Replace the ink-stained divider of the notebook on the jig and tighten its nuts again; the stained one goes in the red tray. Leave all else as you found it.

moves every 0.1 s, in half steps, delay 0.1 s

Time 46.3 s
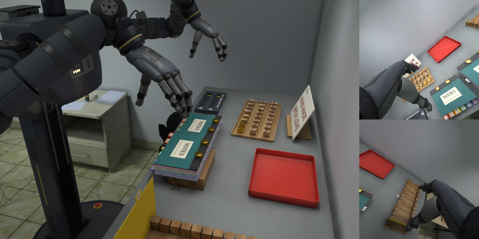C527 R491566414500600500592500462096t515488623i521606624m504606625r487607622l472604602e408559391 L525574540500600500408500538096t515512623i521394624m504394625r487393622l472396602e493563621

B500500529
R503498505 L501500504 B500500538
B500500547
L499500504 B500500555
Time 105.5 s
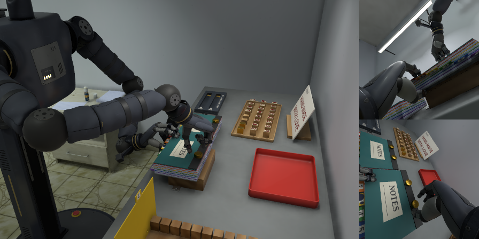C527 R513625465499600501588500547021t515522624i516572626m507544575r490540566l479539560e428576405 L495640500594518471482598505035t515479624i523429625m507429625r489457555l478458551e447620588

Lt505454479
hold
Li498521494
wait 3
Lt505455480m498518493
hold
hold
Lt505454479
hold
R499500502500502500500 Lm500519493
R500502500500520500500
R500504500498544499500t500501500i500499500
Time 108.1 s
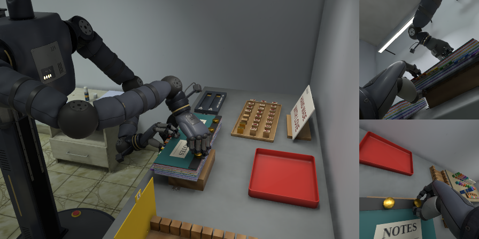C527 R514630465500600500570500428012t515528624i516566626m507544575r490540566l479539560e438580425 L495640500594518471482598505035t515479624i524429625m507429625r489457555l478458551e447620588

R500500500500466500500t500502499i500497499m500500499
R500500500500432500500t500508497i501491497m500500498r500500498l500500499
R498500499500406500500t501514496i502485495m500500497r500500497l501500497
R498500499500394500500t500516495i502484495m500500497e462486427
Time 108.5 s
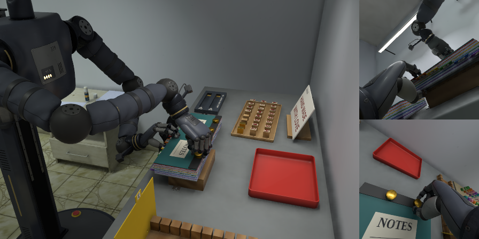C527 R514631465500600500590500456010t516529624i515565625m507544573r490540566l479539559e436580419 L495640500594518470482598505035t515479624i524429625m507429625r489457555l478458551e447620588

R497498501500396500500m500500497r500500497
R498498499502406501500m500500497r500500497l501500497e480474458
R498498499502412501500i503484495m500500497
R500498500503418499500m500500497r500500497
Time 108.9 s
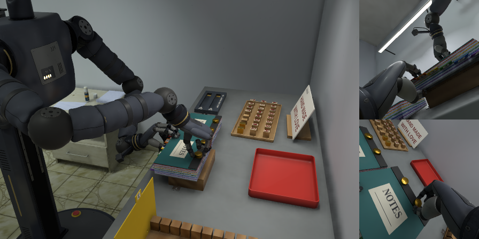C527 R514631465499600499594501535009t516530624i515565625m507544569r490540561l480539555e429575406 L495640500594518471482598505035t515479624i524429625m507429625r489457555l478458551e447620588

R500498500503422499500m500500497r500500497l500500498
R497498503502424501500
R496498507501426503500t497514496i503482494m500500497r500501497l500501498
R495500509501436503500t500514496m500500497
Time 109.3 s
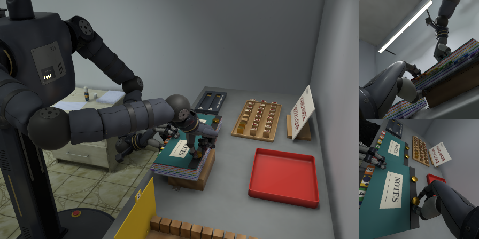C527 R514630463501600499567501574007t516533623i515565625m507544567r490540559l479539553e429576407 L494640500594518471482598505035t515479624i524429625m507430624r489457555l478458551e447620588

R492500512502448501500l500501499
R488500511501466503500t503510497i502485495m500501498r499501499l500501499
Lt505454479
Ri502487496r499501499l500501499
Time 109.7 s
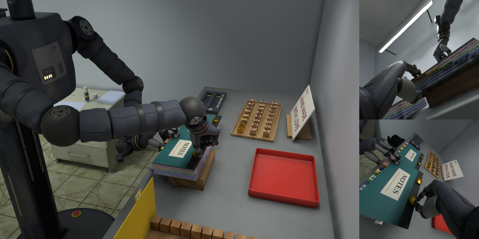C527 R516630464502600499541500591000t514541621i516559624m507545563r490541557l479541551e433578414 L495640501594518470483598505035t515479624i524430625m507430624r489457555l478458551e447620588

Rt502507498i502487496r500502499 Lt505453479
Rt503506498 Lm499518494
Rt502489504i500503501m499499508r500499507l501498506
Rt502486504i499504501
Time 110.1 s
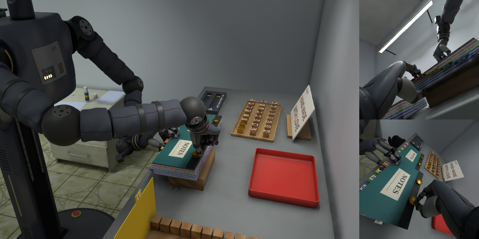C527 R516630464502600499541500591000t513541621i516559625m507545564r490542557l479541552e433578414 L495640501594518470483598505035t515479624i524430625m507430624r489457555l478458551e447620588

R496498501500500500500t503485504i500505501 L496498501500500500500
R497498501t504490502i500503501l500500502
Rm500500502r500500502l500500502
Rt505496501m500500502r500500502
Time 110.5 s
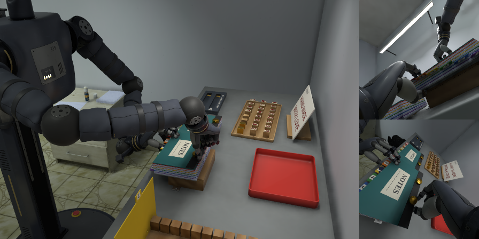C527 R516630463503600499541500591011t512527625i516564626m506544571r490541564l479539558e433578414 L494640500594516470484599504035t515479624i524429625m507430625r489457555l478458551e447620587

Rt506498501i500499500m500500502r500500502l500500502
Rt506500501m500500502r500500502 Lt505454479
Rt507501500i500498499m500500502
Rt507502500 Lt505455480
Rt507503500
Rt507503500
Rt508504499 Li497520494
Rt508504499 Lm498518494
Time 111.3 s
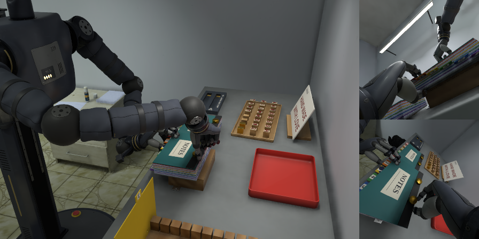C527 R516630463502600499541500591009t513528625i516561625m506544574r490541566l478539559e433578414 L494640501594517470484599504035t516479624i524429625m507430625r489457555l478458551e447620588

Rt508505499
Lt505454479
Rt508504499 Lt506453479i498521494m500519493
Lt506453478
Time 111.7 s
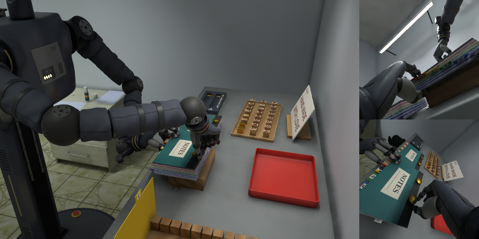C527 R516630463503600499541500591005t514532624i516561625m506544574r490541566l478539559e434578414 L494640500594517470484599505035t515479624i523429625m506429625r489457555l478458551e447620588

hold
Rt508502500 Lt505454479
hold
hold
hold
Rt508501500 Lm499518493
Li499521494
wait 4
Lt505455480i497520494
Lm499518494
hold
hold
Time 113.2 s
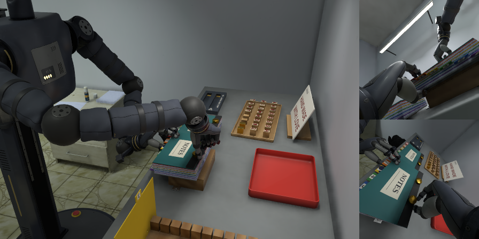C527 R516630463503600499541500591005t515532624i516561625m506544574r490541566l478539559e434578414 L494640500594517470484599504035t515479624i523429625m507430625r489457555l478458551e447620587

Lt505454479
Rt509501499 Lm499518493
hold
hold
Rt509500500 Li498521494
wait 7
Rt508501501
hold
Lt504454480
hold
hold
Li498520494m499518494
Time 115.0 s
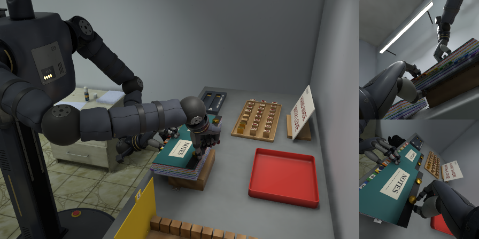C527 R516630463503600499541500591005t515532625i516561625m506544574r490541566l478539559e434577414 L494640501594516470484599504035t515479624i524429625m506430625r489457555l478458551e447620587

hold
Rt508500499
hold
Lt504455480
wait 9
R494494505i499501500
R497488503t508497500i499503500
R497484503
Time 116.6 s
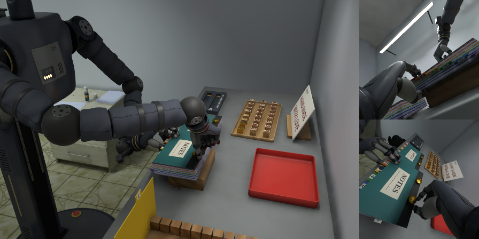C527 R516629463502600499541500591006t517532624i515562625m506544574r490541566l478539559e434577414 L494640500594516470484599504035t515479624i524429625m506429625r489457555l478458551e447620587

R497486501t500495500i500505500 Lt504454479
R500488500t495496500 L499498502m499518493
R500488500500504500500t493496500i500505500
R497490501500520500500 Lt505455480
